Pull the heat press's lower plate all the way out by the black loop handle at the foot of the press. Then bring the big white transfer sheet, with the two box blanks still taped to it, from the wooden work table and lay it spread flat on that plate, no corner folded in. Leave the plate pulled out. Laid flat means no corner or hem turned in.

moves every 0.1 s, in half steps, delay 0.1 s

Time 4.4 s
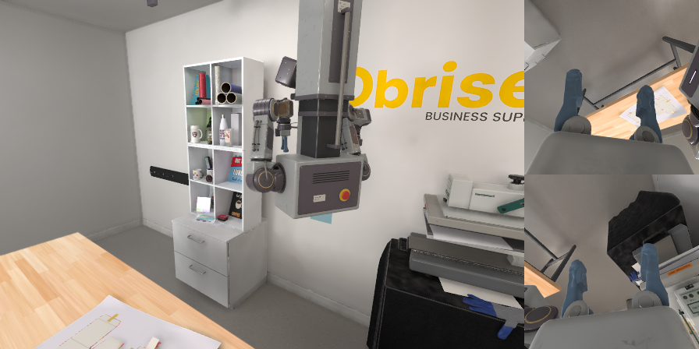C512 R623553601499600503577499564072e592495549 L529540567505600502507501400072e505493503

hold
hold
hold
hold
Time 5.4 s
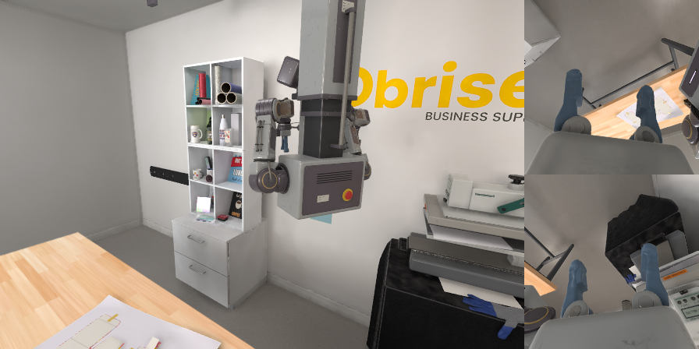C512 R622555603498600503573500569072e593496551 L529540566505600502509501400072e506493501

R497600553505444520500e540532568
R498624557511434523500e550542579
R504648559516428527500e560556588
R509668556524424527500e567572593
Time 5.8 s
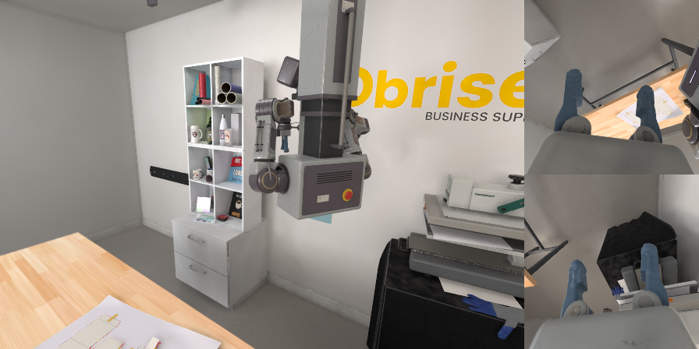C512 R622566610489599503556504583072e598500561 L529540566505600502509501400072e506493501

R519686548532422527500e577590594
R530698536540422522500e585606588
R546706520548424514500e592618577
R567708503557428504500e598626560
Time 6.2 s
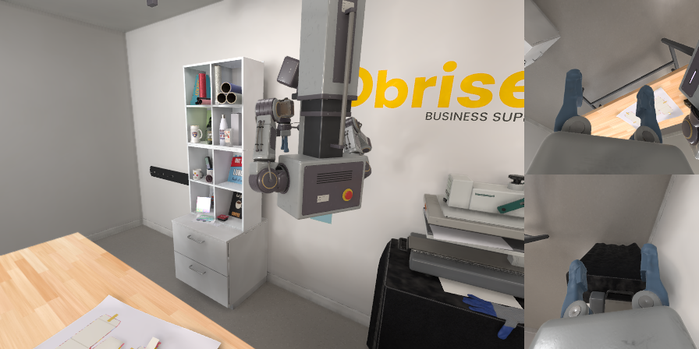C512 R624596619471595507512496599072e610513576 L529540566505600502509501400072e506493501

R589704481562434491500e603632541
R613694461564440477500e607632519
R635678439561446462500e606626498
R655658420556452448500e604620479
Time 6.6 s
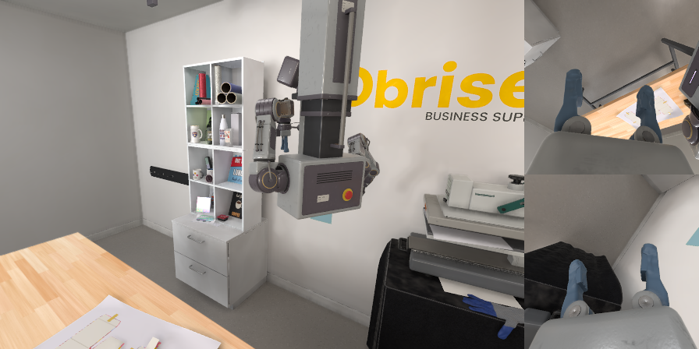C512 R635629618465591523475467591072e625533584 L529540566505600502509501400072e506493501

R668634400549456436500e601606462
R677608386540460425500e596588448
R678580378529462419500e586570439
R670554376519466418500e576556435
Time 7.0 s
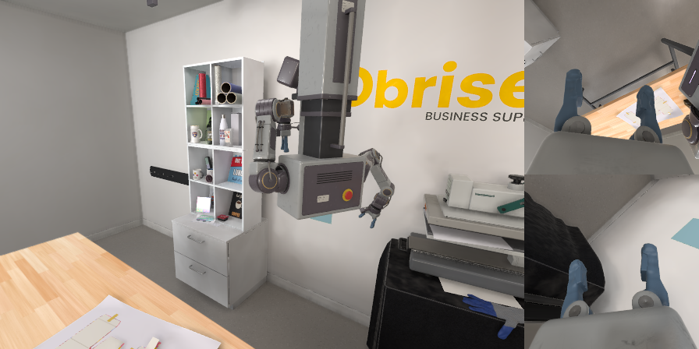C512 R659652605483589542443457570072e642551579 L529540566505600502509501400072e506494501

R655532378510470422500e563542440
R636516388503476431500e551532445
R613504405499480440500e541522451
R585498427497486454500
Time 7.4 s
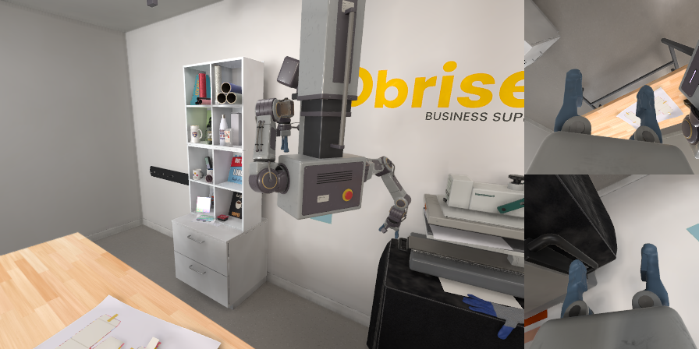C512 R684659587512586549419480555072e653559570 L529540566505600502509501400072e506493501

R558496451498490468500
R532498473
R514498487498498491500
hold
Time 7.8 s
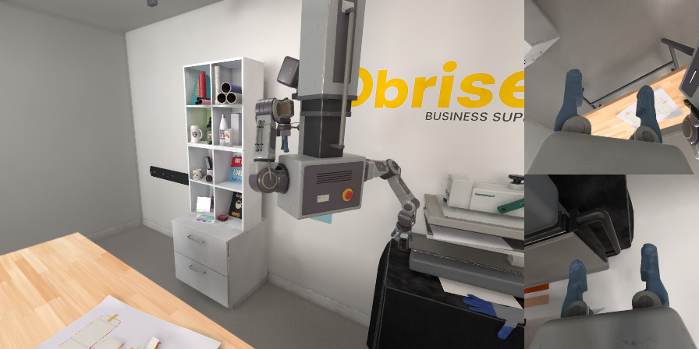C512 R695659577526583549413498549072e657561564 L529540566505600502509501400072e506493501

hold
hold
R503506505500500500460
R505514514500500500460
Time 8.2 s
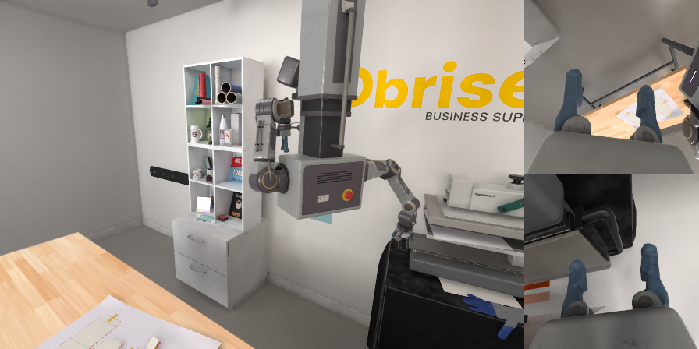C512 R695658576527583549413500549072e657561565 L529540566505600502509501400072e506493501

R507526522500500500460
R509532531500500500460
R512536536500500500465e516524471
R515536539
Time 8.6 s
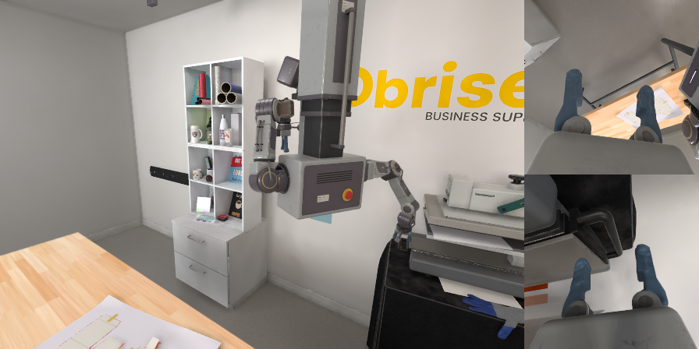C512 R696662579527583549413500549054e658562562 L529540566505600502509501400072e506493501

R517538537
R518544535
R514550534
R513554530500500500472
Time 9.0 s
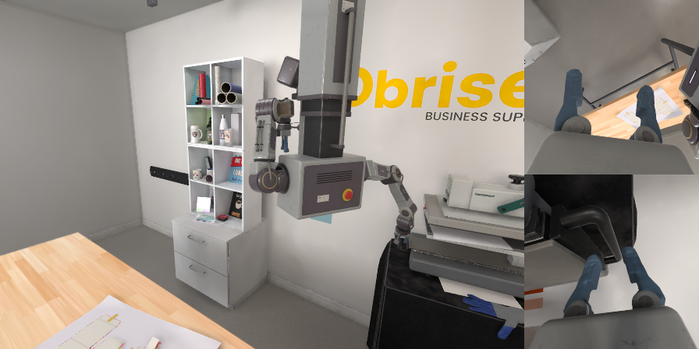C512 R699667585527583549413500548028e658568561 L529540566505600502509501400072e506493501

R512554528
R511548523
R506536518
R501502502
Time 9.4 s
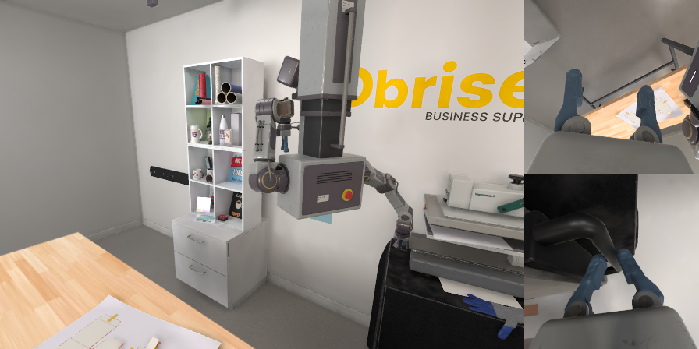C512 R701674589527583549412500548014e654578562 L529540566505600502509501400072e506493501

hold
hold
R501502502500498500510
hold
R501500502
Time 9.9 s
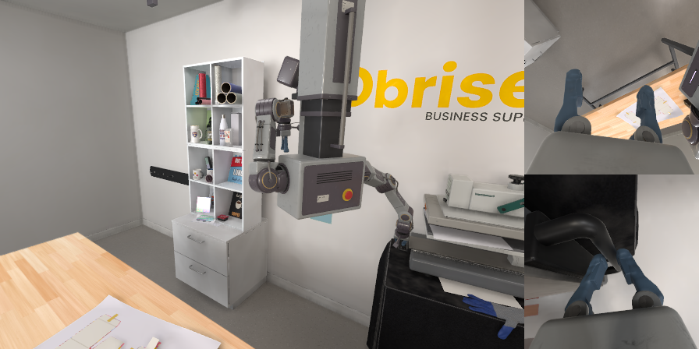C512 R701674589527583549412500548013e654578562 L529540566505600502509501400072e506493501

R500498502
R498498500500500500511
hold
hold
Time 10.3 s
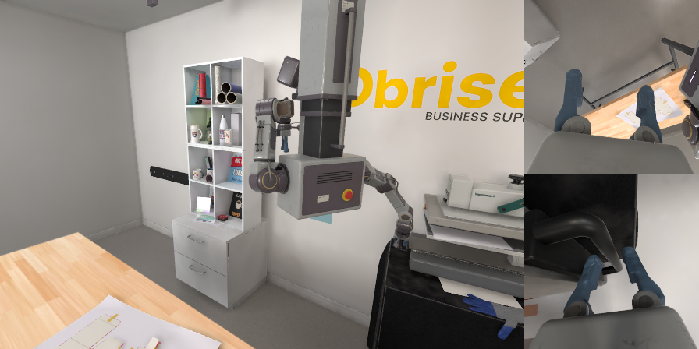C512 R701674590527583549412500548027e654578562 L529540566505600502509501400072e506493501

hold
R500502502
R501508504
R502514507
R504520509
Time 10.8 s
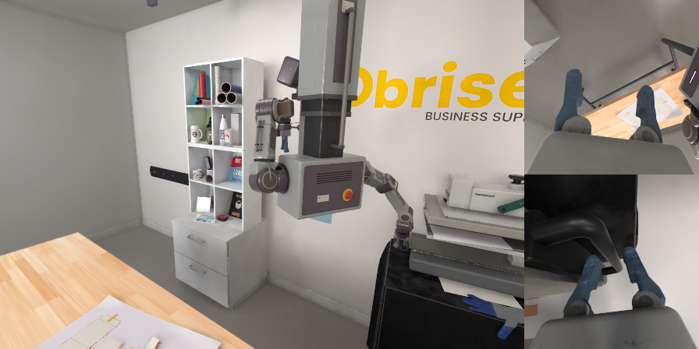C512 R701674590527583549412500548028e654578562 L529540566505600502509501400072e506493501

R503520511
R502520509500502498500
R500514506
hold
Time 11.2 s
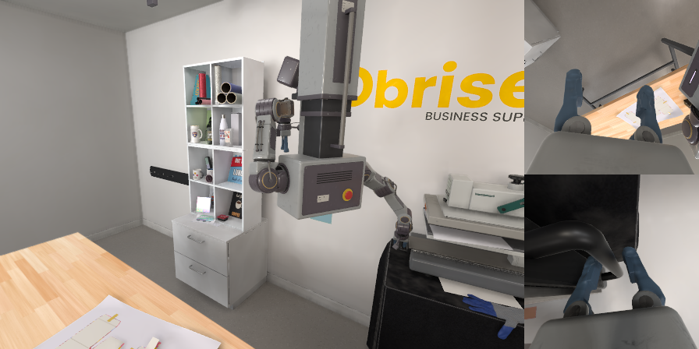C512 R702677592527583549412500548028e652583561 L529540566505600502509501400072e506493501

R501504502500500500500
hold
hold
hold
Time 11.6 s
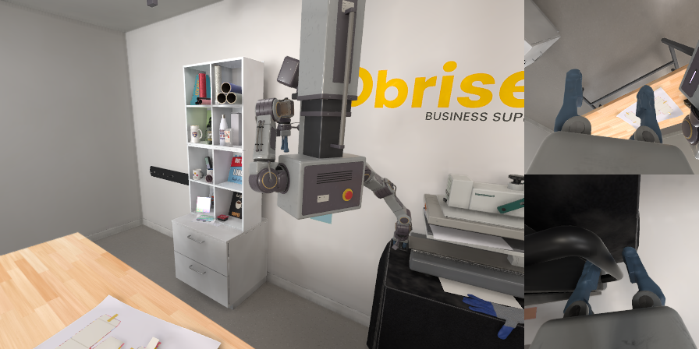C512 R702678592527583549412500548028e652584560 L529540566505600502509501400072e506493501

hold
R500500500500500500472
hold
hold
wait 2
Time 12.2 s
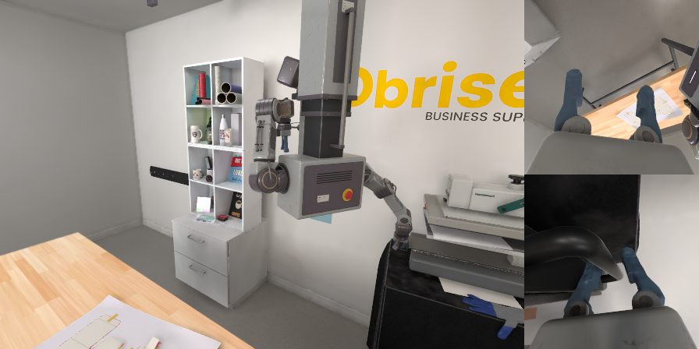C512 R702678592527583549412500548020e652584560 L529540566505600502509501400072e506493501

hold
hold
hold
hold
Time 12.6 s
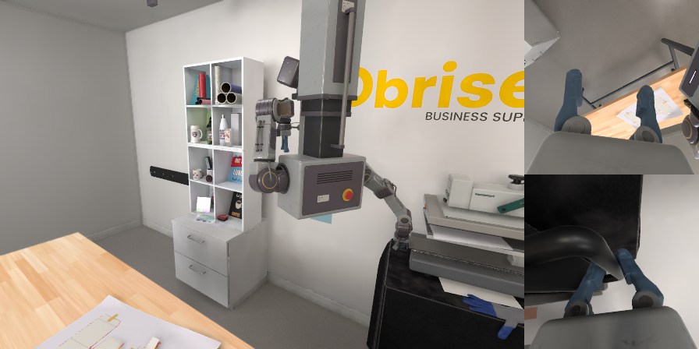C512 R702678592528583549413501549012e652584560 L529540566505600502509501400072e506493501

hold
R490498506
R481498510
R457498522
R432498539
R399498557
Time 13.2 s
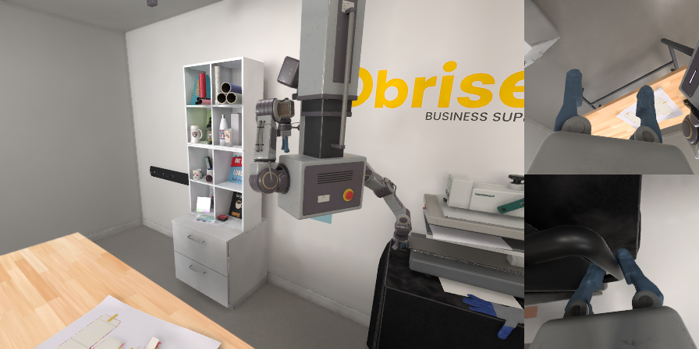C512 R701678592529583547413502549012e651583561 L530540566505600501509501400072e506493501

R370498572
R361500576
R363500575
R365500575
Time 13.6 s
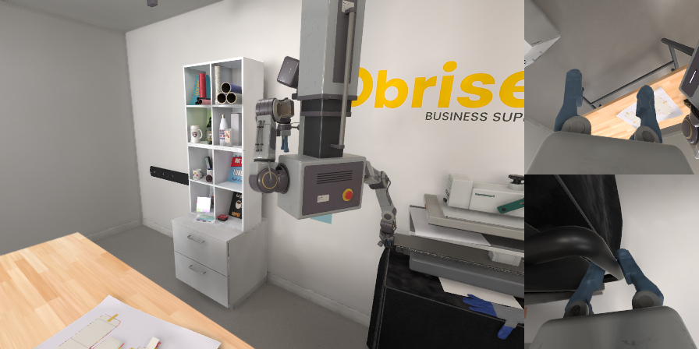C512 R684678602529583548413502549013e648576569 L529540566505600502509501400072e506493501

R363500577
R359500578
R356500579
R356500579e443500537
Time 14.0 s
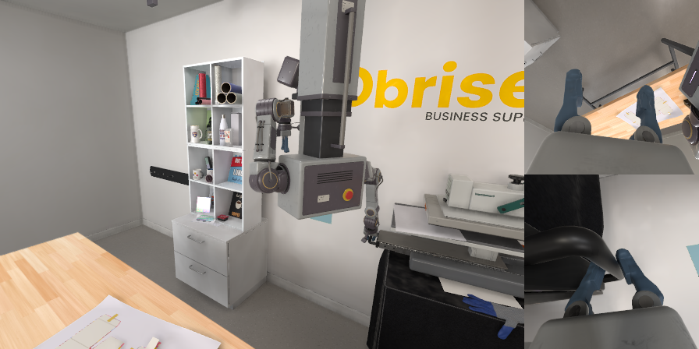C512 R666678612529583548413502550013e642572576 L529540566505600502509501400072e506493501

R356500579
R357502577
R357502577 L498498501
R359502578
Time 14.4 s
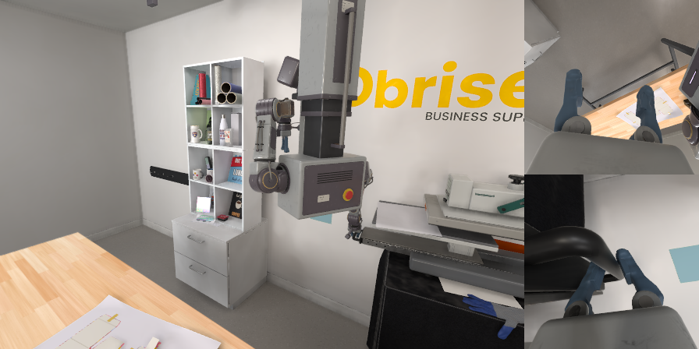C512 R646678623529583548413502550013e633573582 L529540566505600502509501400072e506493501

R359502578
R359500578
R359500576
R368498572
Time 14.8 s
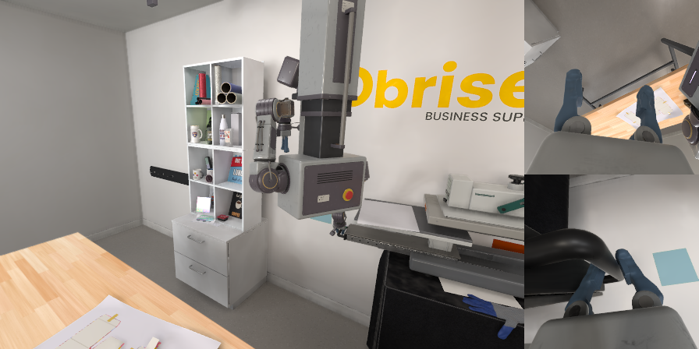C512 R627679634529583548413502549011e620576585 L529540566505600501509501400072e506493501

R380496565
R402496552
R425496537
R448496526
